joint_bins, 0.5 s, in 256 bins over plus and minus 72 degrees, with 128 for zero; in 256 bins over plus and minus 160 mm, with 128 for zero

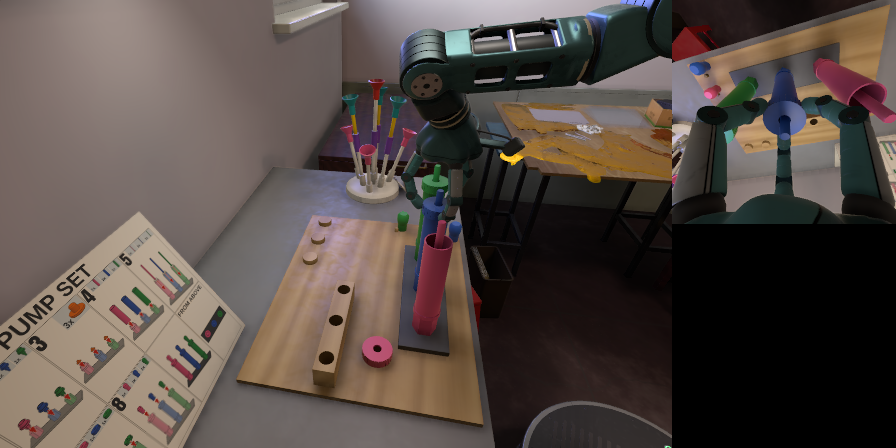R joints -22 57 28 -29 -112 -48, 572 148 223, 1 -1 -100, 40 92 0, 46, tips 0 -31 152, 28 16 152, -27 15 152. Torso joints 840. Base. Camera 436 687 549, 44 -70 -56, -85 -53 -2

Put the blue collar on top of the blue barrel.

127 121 142 122 127 113 87 128 118 130 139 133 131 116 136 132 128 128 128 128
